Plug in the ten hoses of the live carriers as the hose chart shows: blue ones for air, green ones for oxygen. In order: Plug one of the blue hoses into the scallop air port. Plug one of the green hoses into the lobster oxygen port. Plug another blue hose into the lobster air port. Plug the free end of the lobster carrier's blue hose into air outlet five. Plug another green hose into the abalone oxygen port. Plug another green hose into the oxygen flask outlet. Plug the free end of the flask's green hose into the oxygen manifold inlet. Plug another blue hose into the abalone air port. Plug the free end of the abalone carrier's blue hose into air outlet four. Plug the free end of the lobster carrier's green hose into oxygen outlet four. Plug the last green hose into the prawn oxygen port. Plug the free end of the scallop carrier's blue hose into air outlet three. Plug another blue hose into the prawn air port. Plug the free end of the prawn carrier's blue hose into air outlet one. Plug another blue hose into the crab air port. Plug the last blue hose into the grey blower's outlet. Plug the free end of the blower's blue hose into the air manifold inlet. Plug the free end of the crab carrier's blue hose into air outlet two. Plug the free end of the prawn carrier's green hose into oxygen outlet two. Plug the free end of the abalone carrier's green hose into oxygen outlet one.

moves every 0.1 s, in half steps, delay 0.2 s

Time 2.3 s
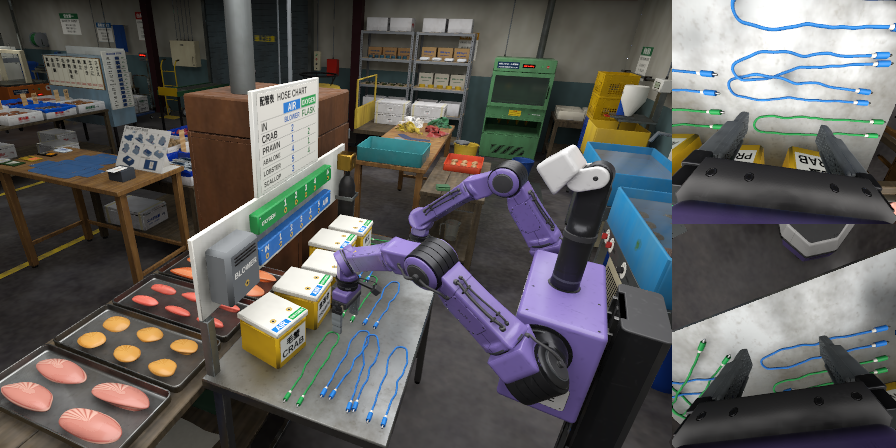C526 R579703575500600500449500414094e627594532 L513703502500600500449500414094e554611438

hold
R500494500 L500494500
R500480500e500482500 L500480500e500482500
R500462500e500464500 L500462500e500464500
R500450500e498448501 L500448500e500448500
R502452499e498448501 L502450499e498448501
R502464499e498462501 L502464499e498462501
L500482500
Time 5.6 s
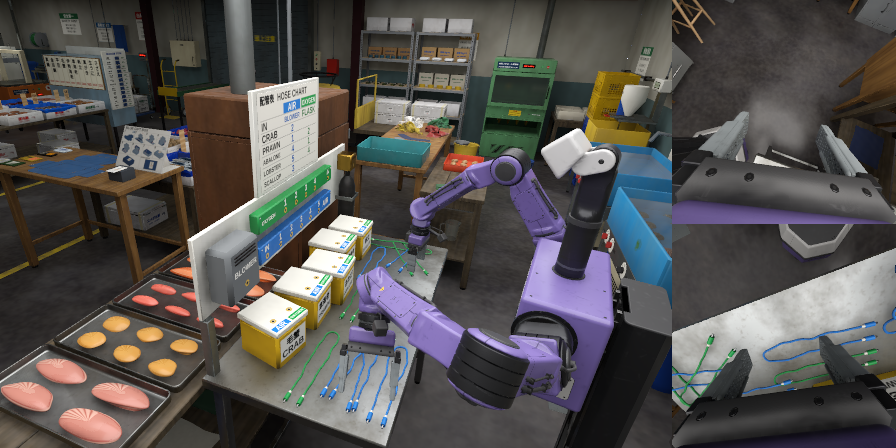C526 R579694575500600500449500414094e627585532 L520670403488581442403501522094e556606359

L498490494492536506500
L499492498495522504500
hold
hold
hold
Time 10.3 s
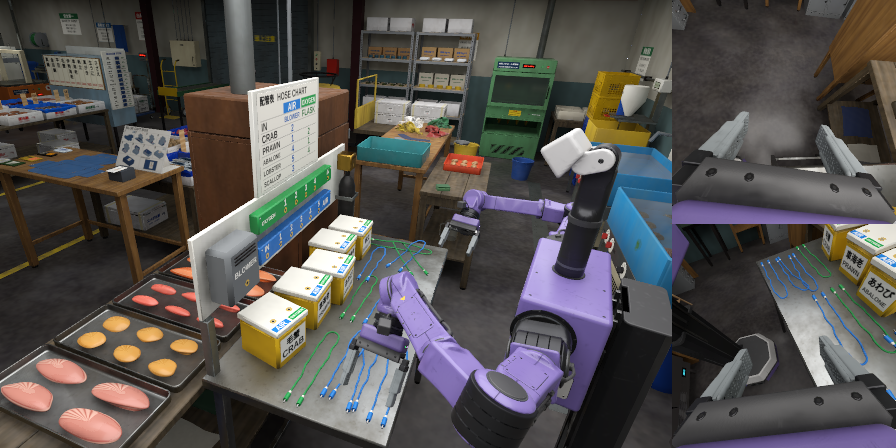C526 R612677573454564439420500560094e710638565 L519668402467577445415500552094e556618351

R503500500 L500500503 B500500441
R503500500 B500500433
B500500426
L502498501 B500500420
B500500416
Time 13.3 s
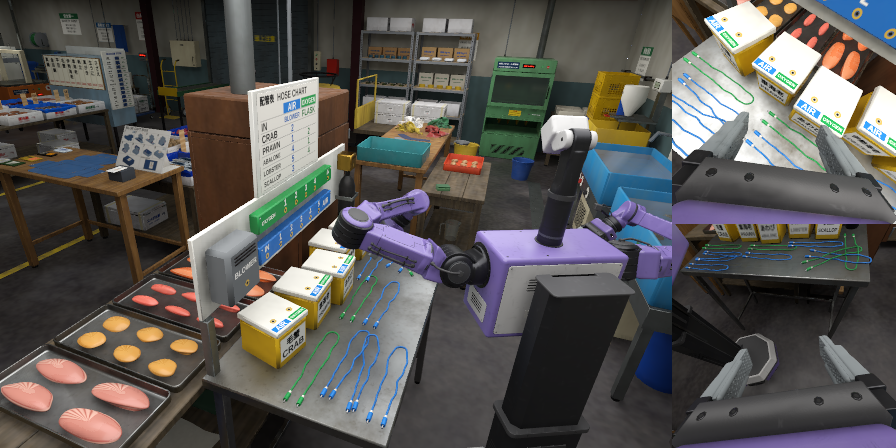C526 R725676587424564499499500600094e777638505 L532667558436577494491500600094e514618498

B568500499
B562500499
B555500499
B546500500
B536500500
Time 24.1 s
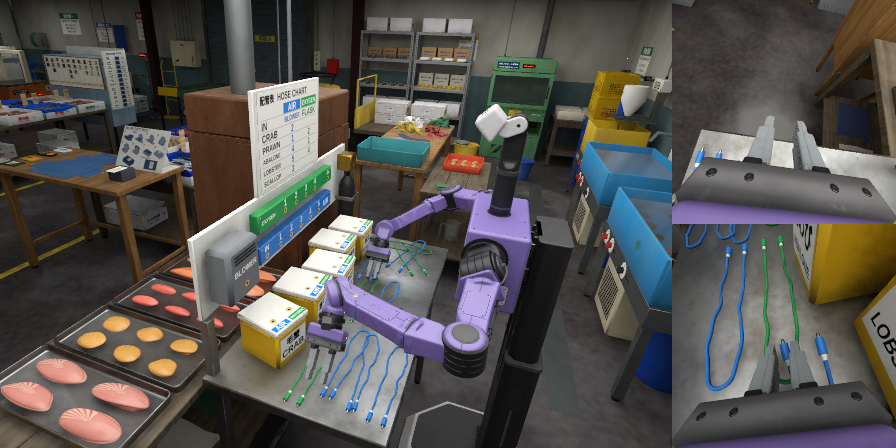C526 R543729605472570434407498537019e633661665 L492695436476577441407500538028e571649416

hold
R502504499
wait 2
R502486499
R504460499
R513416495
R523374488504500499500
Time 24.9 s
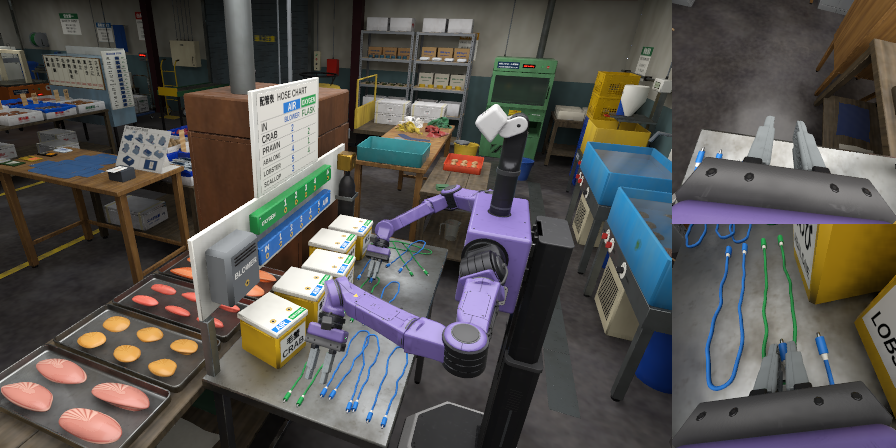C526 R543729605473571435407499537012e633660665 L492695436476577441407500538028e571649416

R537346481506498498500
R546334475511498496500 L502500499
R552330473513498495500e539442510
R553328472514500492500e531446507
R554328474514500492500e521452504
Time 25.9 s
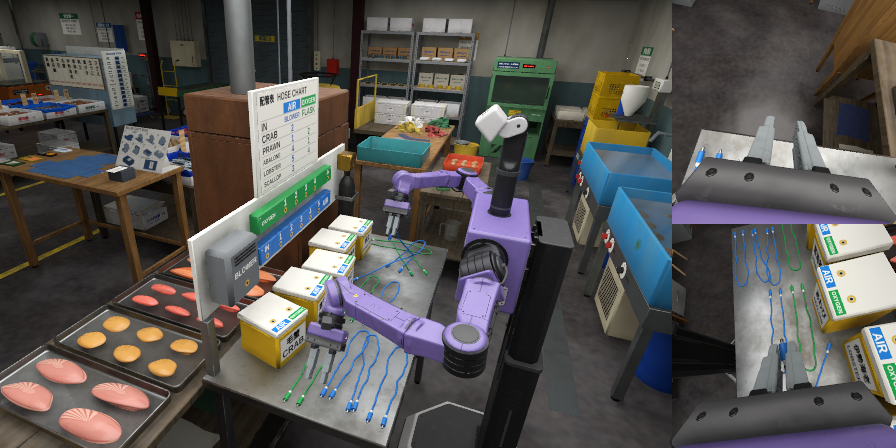C526 R558672598477580444407499538012e643641669 L492695436476577441407500538028e571649416

R553326477517500493500
R553326477517500493500
R553326477517500493500e449414471
R552328479516500491500
R549336482516498491500
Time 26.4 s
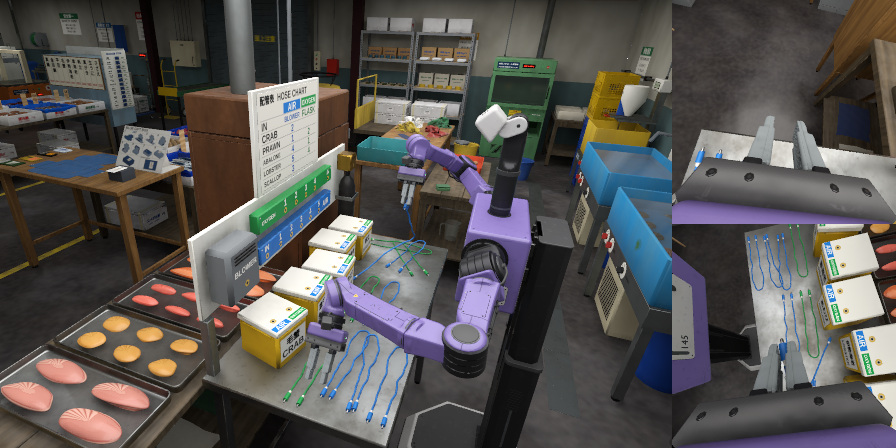C526 R568638593481587454407499538012e638627666 L492695436476577440407500538028e571649416

R542348487516498491500
R534372499517498493500
R522404513517498493500
R502464538516494498500
R482526561519484503500
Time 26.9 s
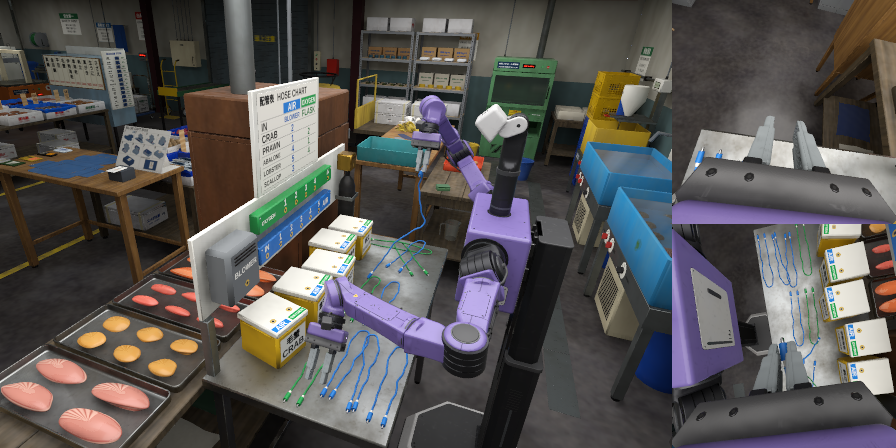C526 R577607591486592464407500537012e630609658 L492695436476577441407500538028e571649416

R462580582525470509500
R450610596534458514500
R438626604542446518500
R431632607547440520500
R425632610551434520500
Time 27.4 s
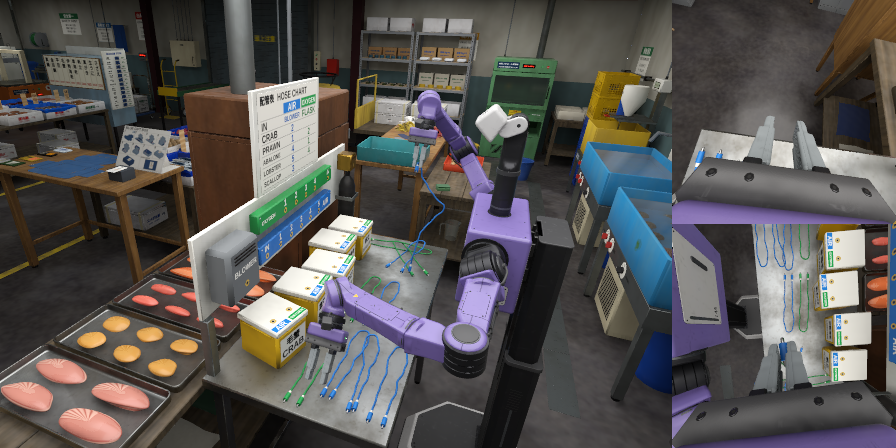C526 R574611602487596476403493524012e634607658 L492695436476577441407500538028e571649416

R420630612552434522500
R414628614554432521500
R410624614555430523500
R407622611555428523500e508558520
R402620610555428525500e510560520
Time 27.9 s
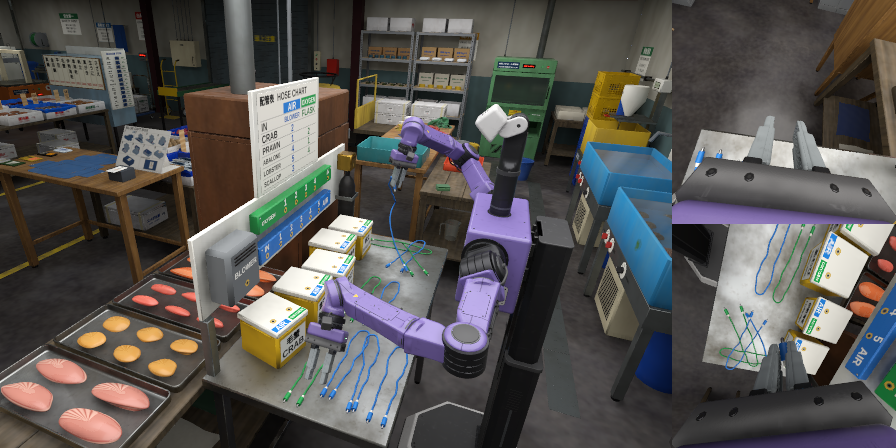C526 R559637623478598500405479477012e638616663 L492695436476577441407500538028e571649416

R401618607555428525500
R399616603555428525500
R407614591554430526500
R419608578550434523500
R442590554541448520500
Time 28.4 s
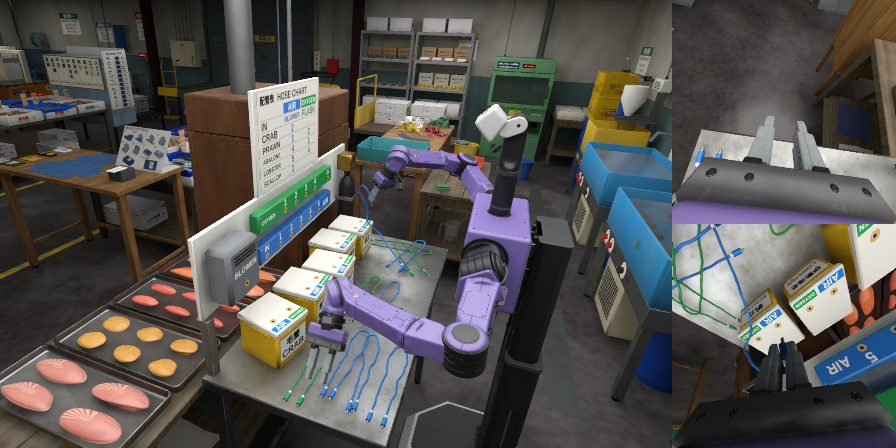C526 R540661645459589520432484429012e639626666 L492695436476577441407500538028e571649416

R464568529528462515500
R483538511
R493518503507490506500
hold
hold
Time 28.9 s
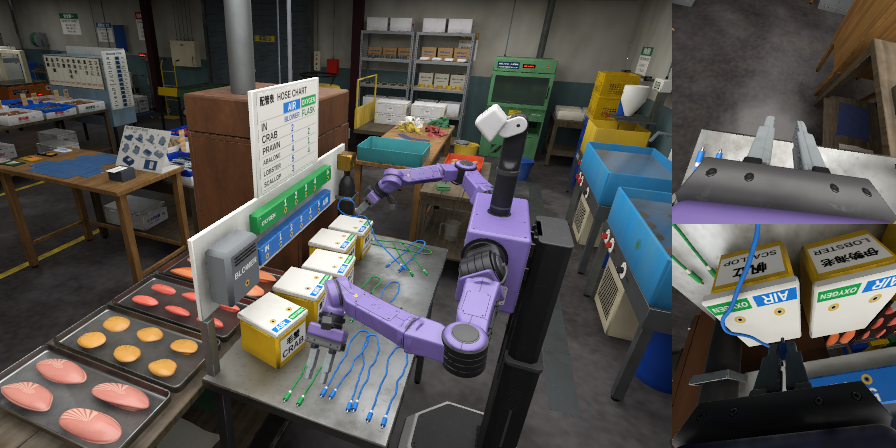C526 R529678656441577524461499408012e641634668 L492695436476577441407500538028e571649416

hold
hold
hold
R500516500501500504500
R497534499504500509500
R497556499506500515500
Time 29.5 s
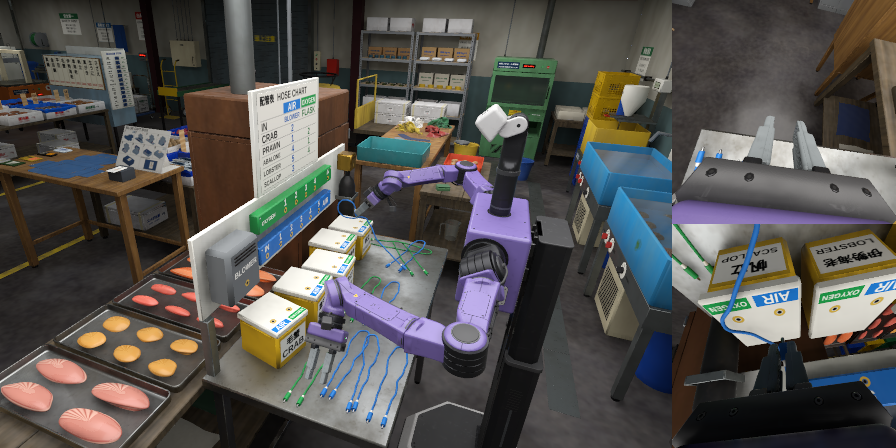C526 R529679656440576524463500407012e642634668 L492695436476577441407500538028e571649416

R496566500507500519500
R497562499506500515500
R497548499
R497532499
R497522499
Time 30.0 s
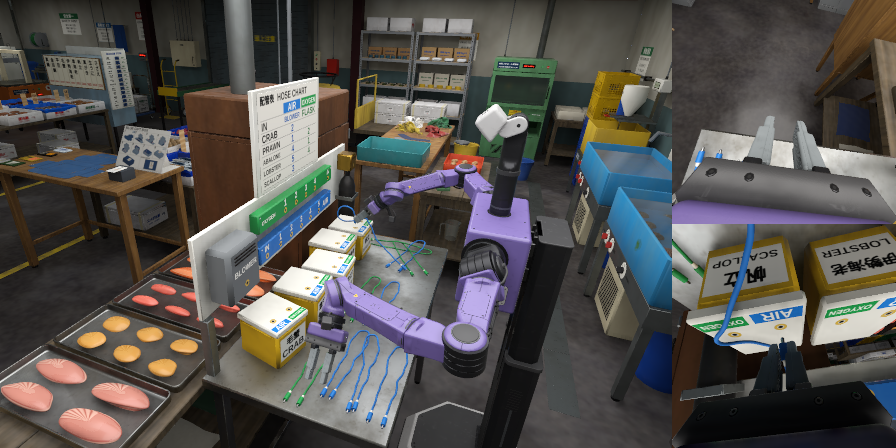C526 R528688656434570527463500407012e643638668 L492695436476577441407500538028e571649416

hold
R500514500
R500512500
hold
hold
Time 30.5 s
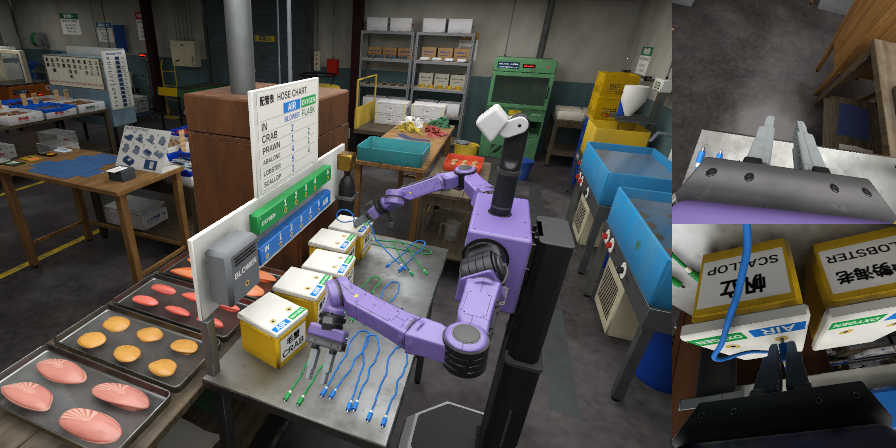C526 R528692656432568528463500407012e642639668 L493695436476577441407500538028e571649416

R502500499
R502490499
R506488498
R507488497
R507498497
R504508499e503510501
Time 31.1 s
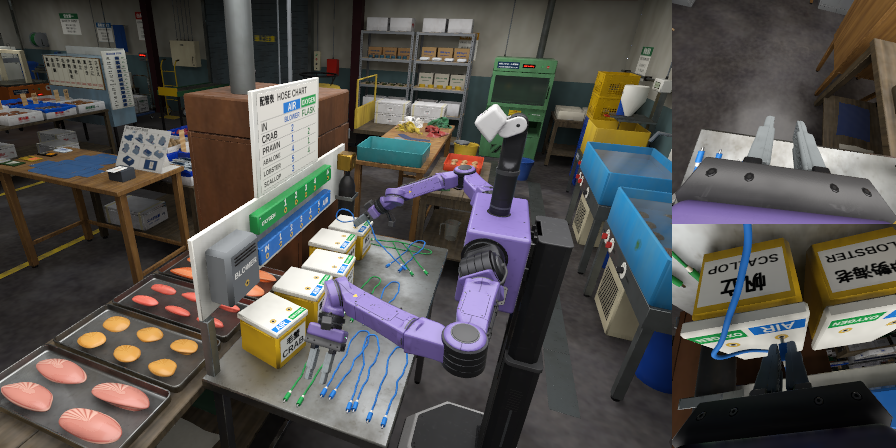C526 R528691656433569527463500407012e643639668 L492695436476577441407500538028e571649416

R498516501
R496518501
hold
hold
hold
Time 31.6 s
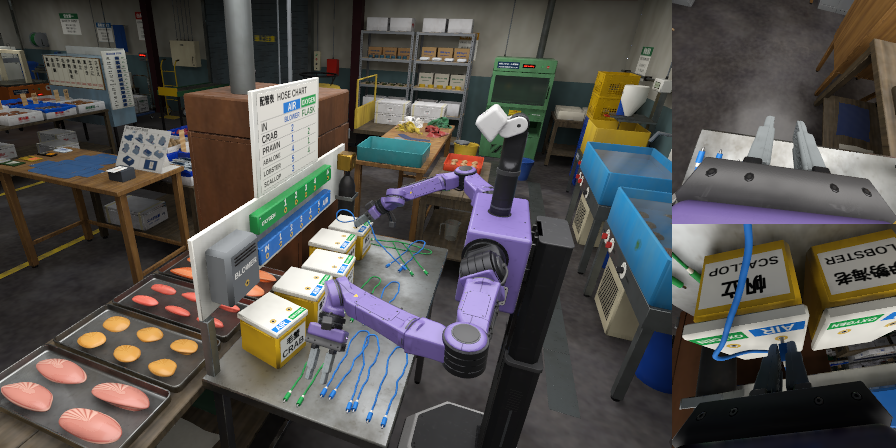C526 R528691656432568527463500407012e643640668 L493695436476577441407500538028e571649416

hold
R503502501
R503492501
R499490503
R493490503
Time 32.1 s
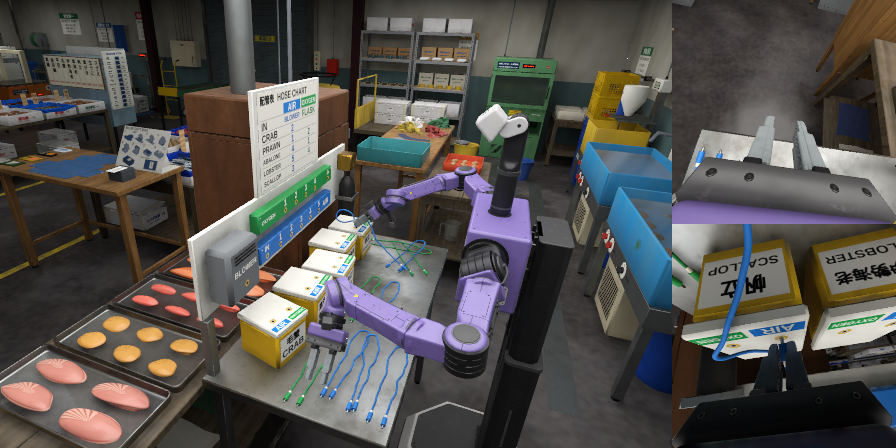C526 R528691656432568527463500407012e643640668 L493695436476577441407500538028e571649416

R491498504
R492508501
R496516501
R496518501
hold
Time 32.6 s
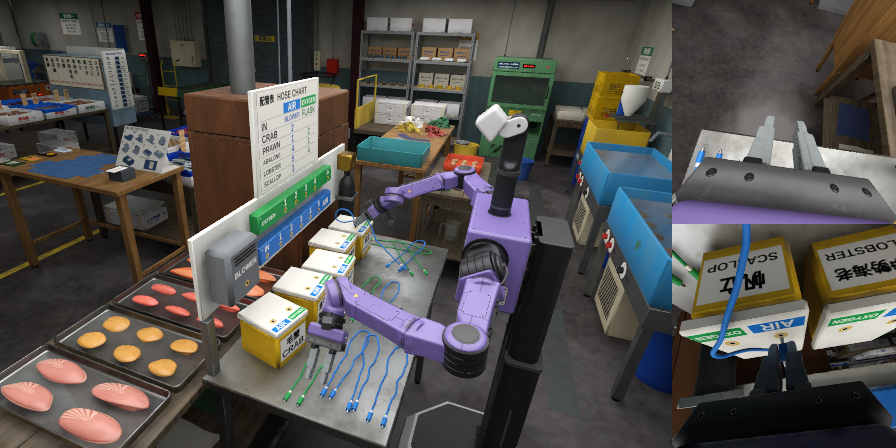C526 R527691656433569527463500407012e642639668 L492695436476577441407500538028e571649416

R500510500
hold
hold
R502498499
R504490499
R507486497
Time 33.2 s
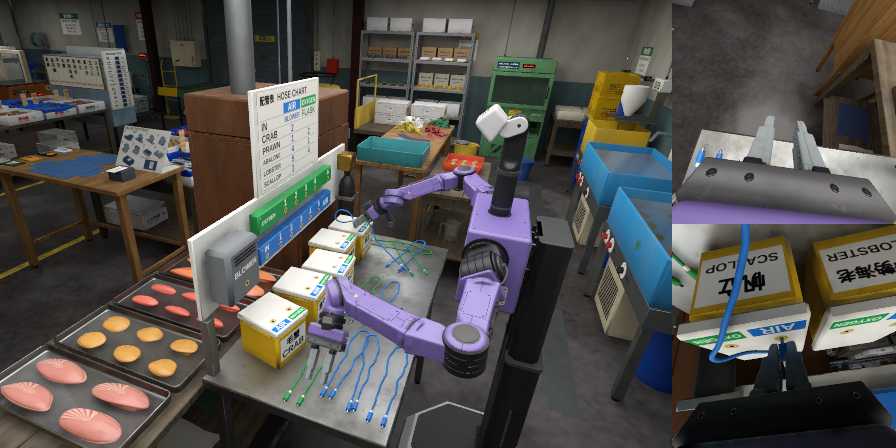C526 R527692656432568528463500407012e642639668 L493695436476577441407500538028e571649416

R511486496
R513492495
R513498495
R507508497
R503514501
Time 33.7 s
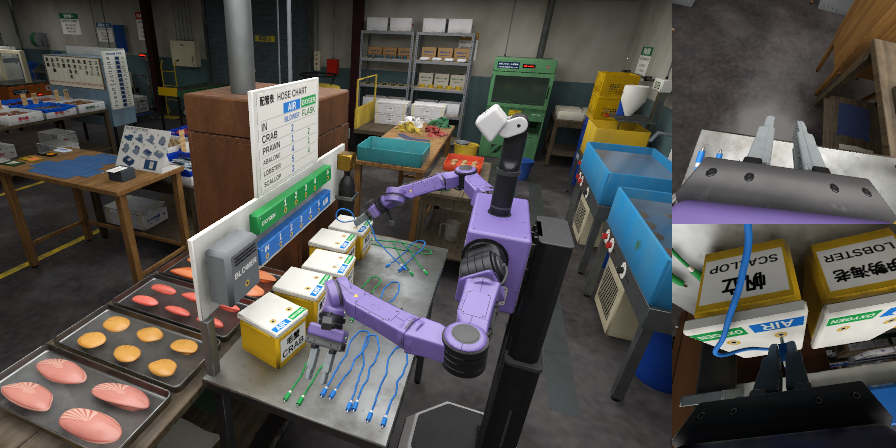C526 R528690655433569527463500407012e643639668 L493695436476577441407500538028e571649416

R500518500
R500516500
hold
R500512500
hold
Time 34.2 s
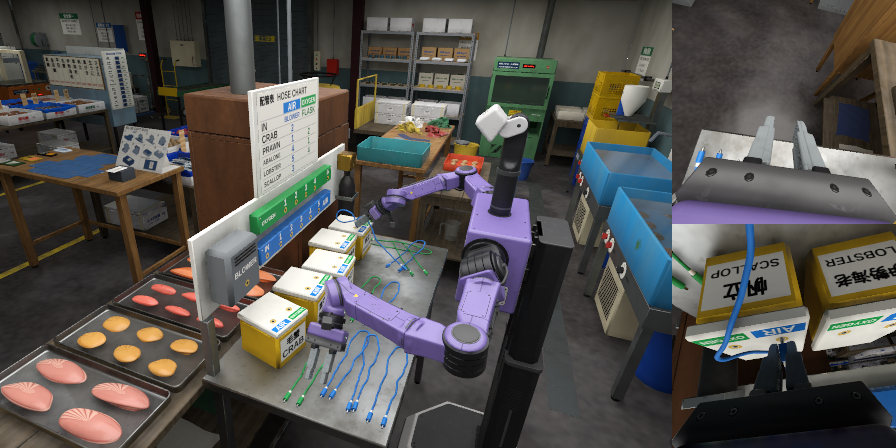C526 R529691655432568528463500407012e644639668 L493695436476577441407500538028e571649416

hold
R500500500
R502488499
R502474499
R500458500
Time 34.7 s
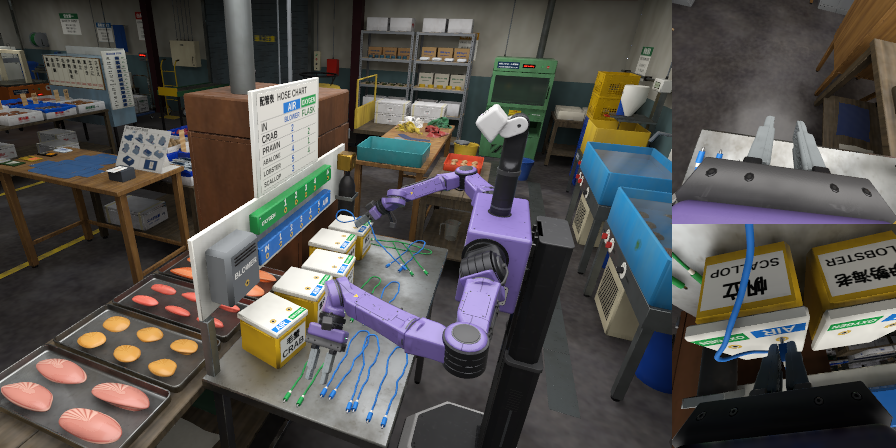C526 R529691655432568528463500407012e644639668 L493695436476577441407500538028e571649416

R500454500
R500456500
R500472500
R500484500
hold
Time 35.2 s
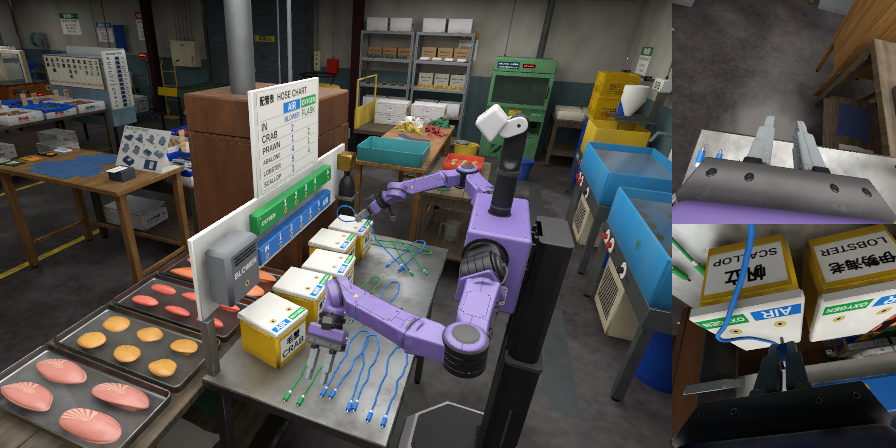C526 R529684655433569527463500407012e645638668 L493695436476577441407500538028e571649416

hold
hold
R496498501503500507500
R494496502505500513500
R491496506507500517500
R493496505507500519500
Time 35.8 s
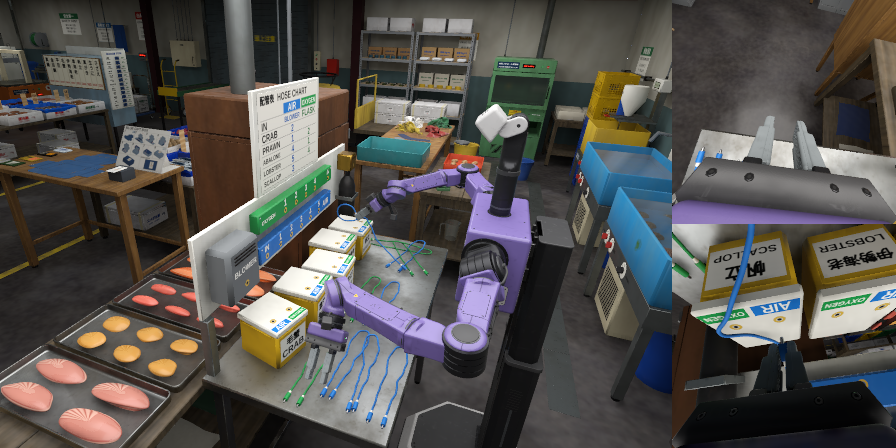C526 R529683655432569527463500407012e645637668 L492695436476577441407500538028e571649416

hold
R496498501
hold
hold
R500500500
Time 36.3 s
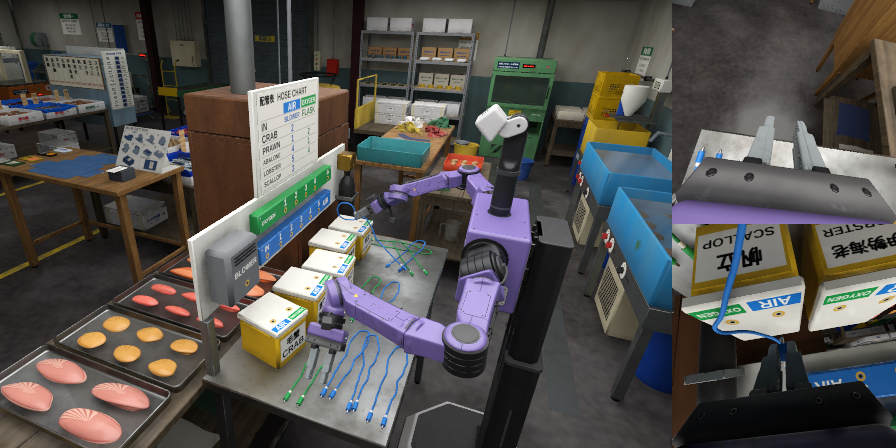C526 R528682656426560530463500407012e646638669 L492695436476577441407500538028e571649416

hold
hold
R502514499499500498500
R501528497499500496500
R501544497498500494500
R501548497498498494500
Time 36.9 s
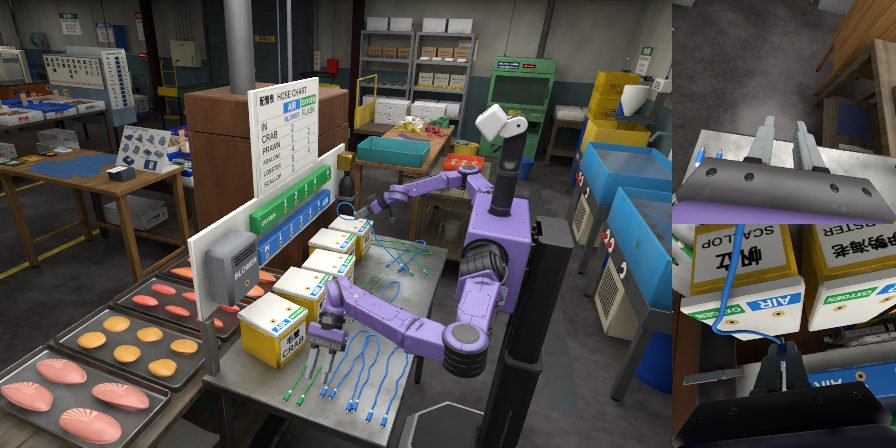C526 R528683656426561530463500407012e646638669 L493695436476577441407500538028e571649416

R499544498
R499534498
R500524500e494514500
R500518500
R500512500
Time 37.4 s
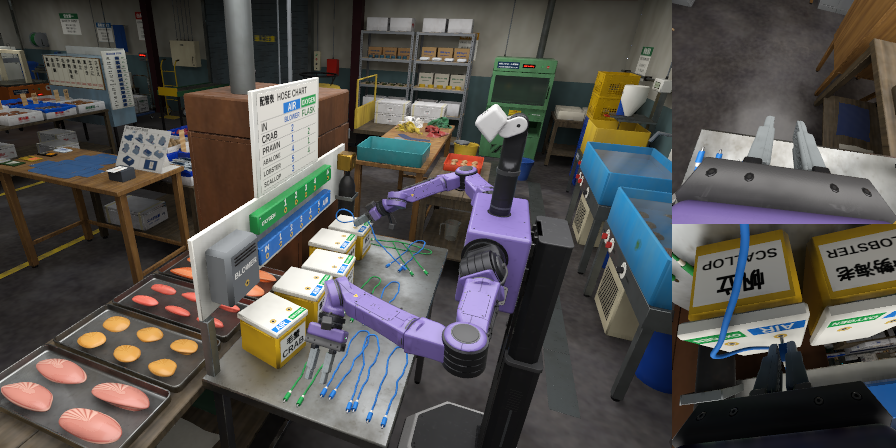C526 R528691656428563529463500407012e645640669 L492695436476577441407500538028e571649416

hold
hold
hold
R502502499
R504492499
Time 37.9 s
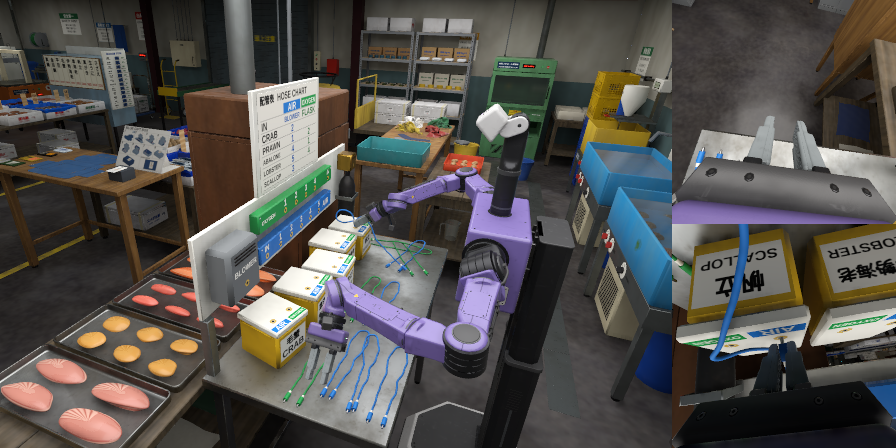C526 R527691656427562529463500407012e645641669 L493695436476577441407500538028e571649416

R506490498
R507490497
R506498498
R502508499
R498516501
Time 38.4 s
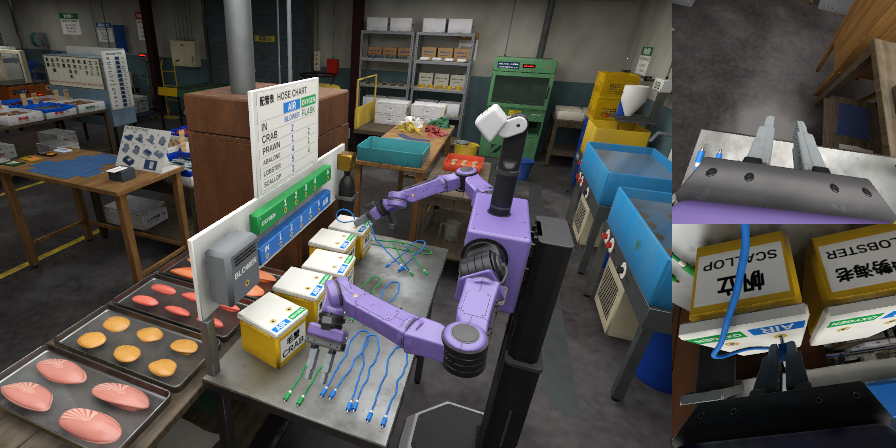C526 R528690655428563528464500407012e645641669 L492695436476577441407500538028e571649416

R498518501
hold
hold
hold
hold
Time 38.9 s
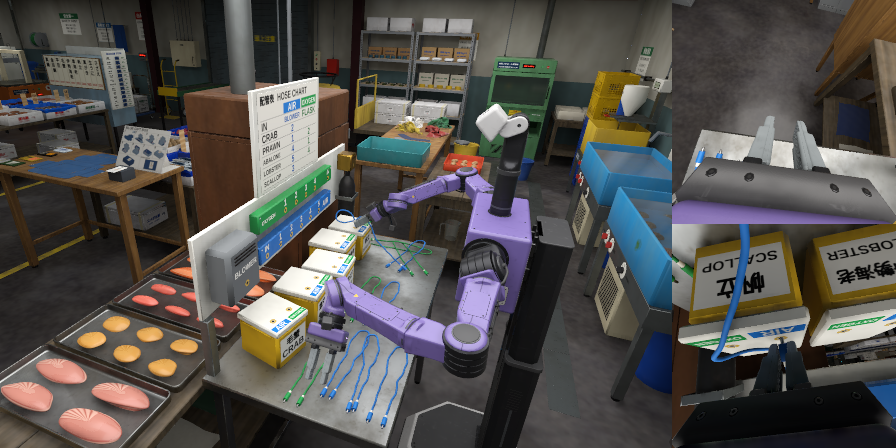C526 R528691655427562529463500407012e645641669 L493695436476577441407500538028e571649416

R502502499
R502492499
R496488501
R493488503
R491498504
R493508503
R496516501
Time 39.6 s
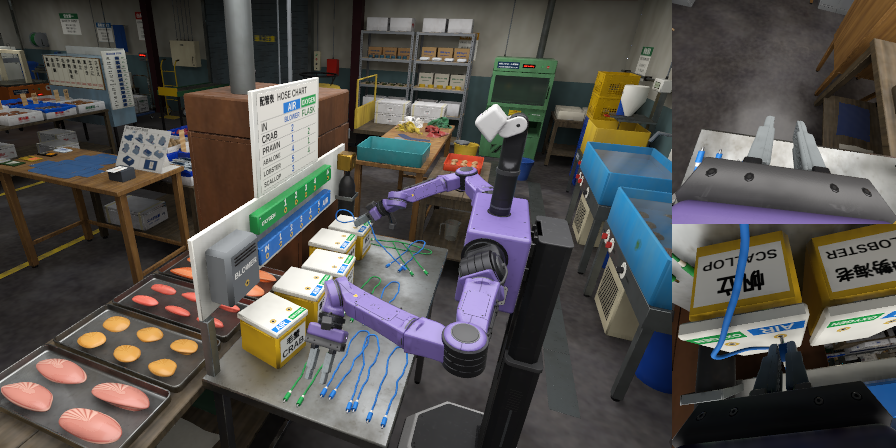C526 R528690656428563528463500407012e645640669 L492695436476577441407500538028e571649416

R499518503
hold
R500510500
hold
hold
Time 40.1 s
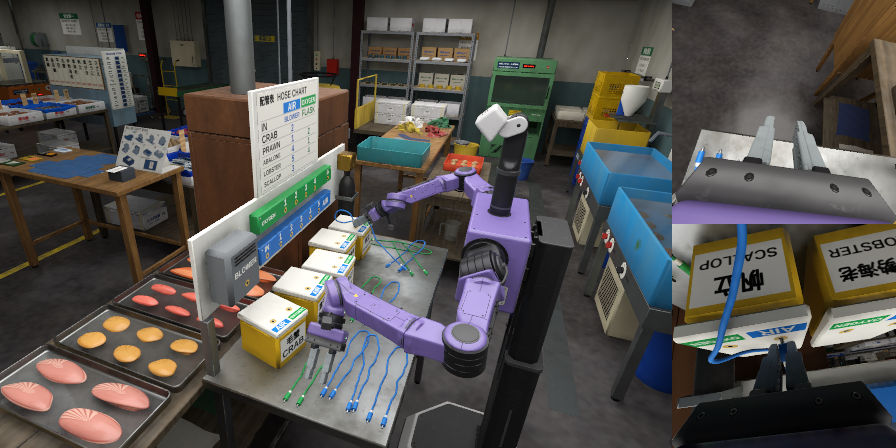C526 R527692656427562529463501407012e644641669 L493695436476577441407500538028e571649416

R499514498498500501500
R499520498500500504500
R499526498501500508500
R499530498501500508500
R499530498 L498500501
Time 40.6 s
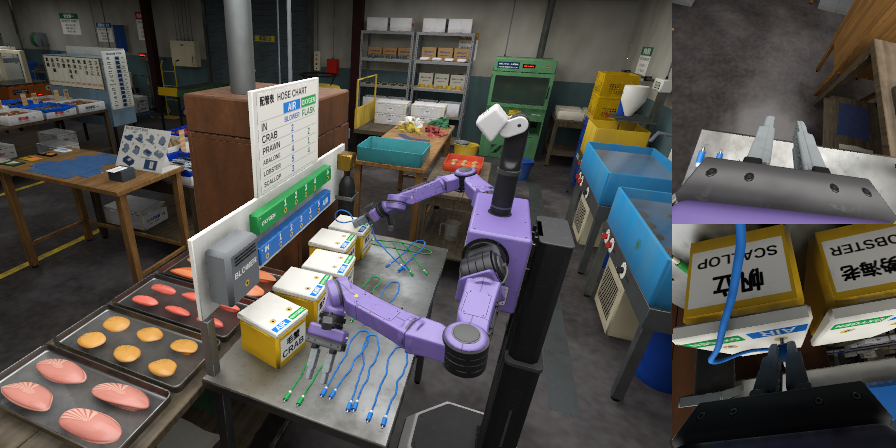C526 R526692656426560530463500407012e644641669 L493695436476577441407500538028e571649416

R500528496 L498500501
R504516494494500491500
R509506494494500490500
R509504494493500488500
L499500503
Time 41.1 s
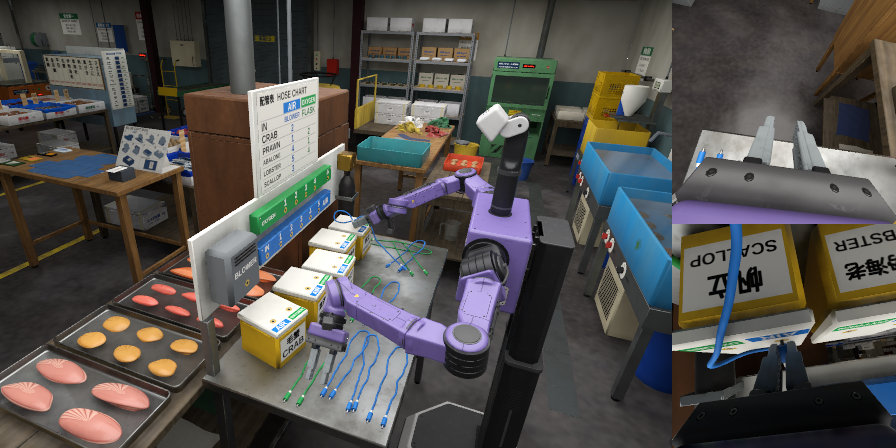C526 R526693657423556531463500407012e644642669 L493695436476577441407500538028e571649416

hold
hold
hold
hold
hold
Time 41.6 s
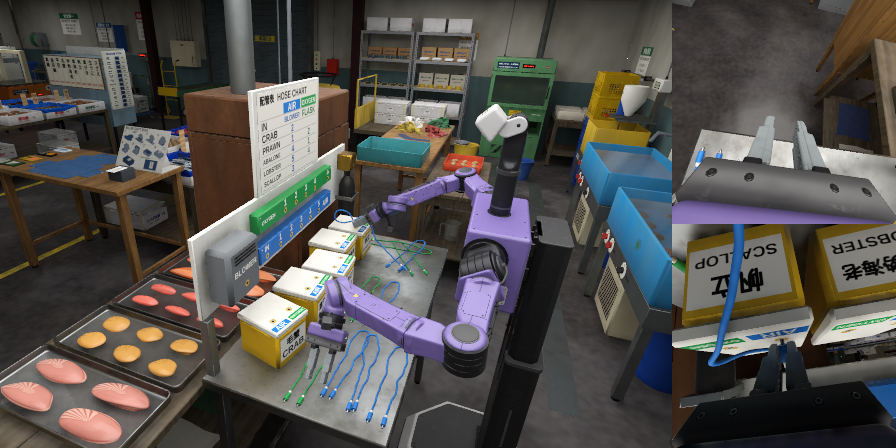C526 R526692657425559530463500407012e644641669 L493695436476577441407500538028e571649416

R504506494496498489500
R504508494493498483500
R504512494491500478500
R505516496491500478500
R505524496
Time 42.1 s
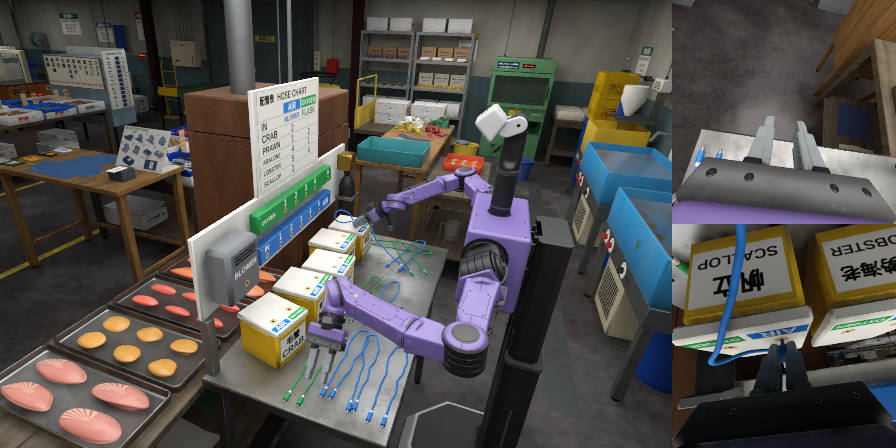C526 R526692657427562529463500407012e644641669 L492695436476577441407500538028e571649416

R505532496493500488500
R505532496 L500500500
R505530496495500493500
R507520495496500495500
R509508494497500499500
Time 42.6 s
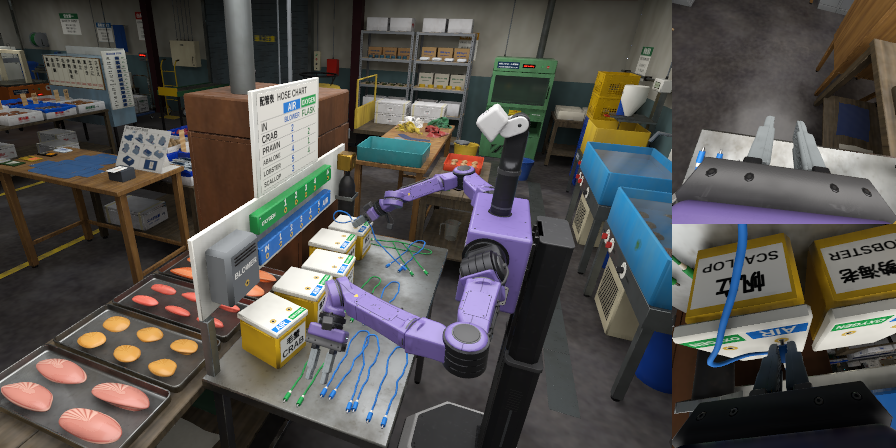C526 R526693657431567528463500407012e642639668 L493695436476577441407500538028e571649416

R509506494497500499500
hold
hold
hold
hold
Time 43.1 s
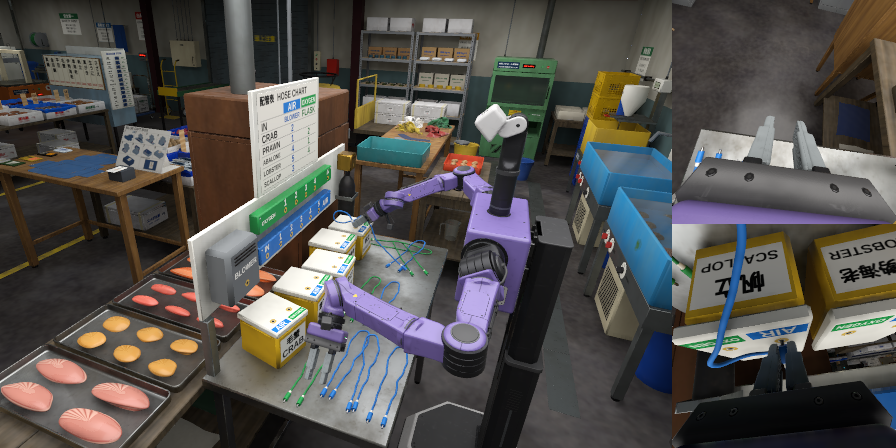C526 R526693657430566528463500407012e642640668 L492695436476577441407500538028e571649416

hold
R507508495496500489500
R507508495493500481500
R507510495490500474500
R507516495488500475500
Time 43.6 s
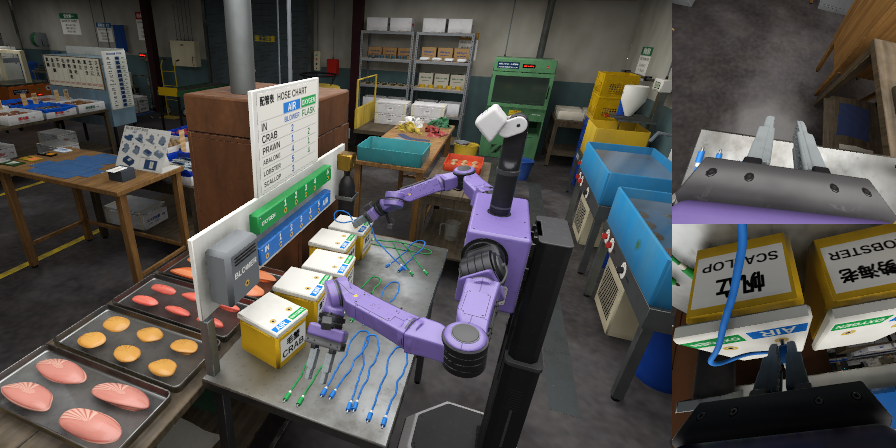C526 R526693657431567528463500407012e642639668 L492695436476577441407500538028e571649416

R507522495
R509530494493500488500
R509532494
R509530494497500493500
R507518495500500500500
